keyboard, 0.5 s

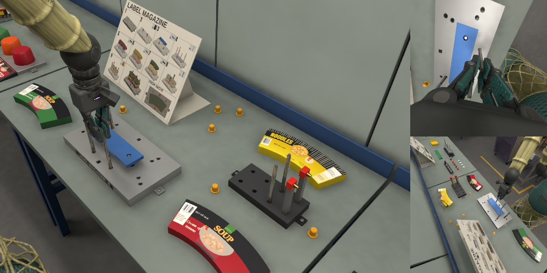R -272 628 746, 0 100 0, -72 0 -69, 9. Base. Camera 784, 0 65 76, 100 -1 0

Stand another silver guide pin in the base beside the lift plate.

> f14 x9
